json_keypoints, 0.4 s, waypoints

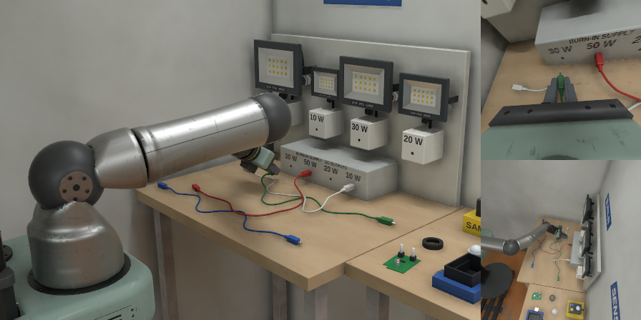R 732 323 38, 76 18 -63, 10 -98 -15, 13. Base. Camera -291 -888 573, 57 76 -30, 79 -61 -4
{"arm": {"points": [641.3, 301.4, 112.9, 730.7, 338.7, 40.1, 734.0, 306.4, 35.1]}, "base": [0.0, 0.0, 0.000]}

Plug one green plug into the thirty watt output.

{"arm": {"points": [651.8, 309.8, 109.2, 743.7, 332.1, 34.7, 743.8, 312.4, 31.7]}, "base": [0.0, 0.1, 0.000]}
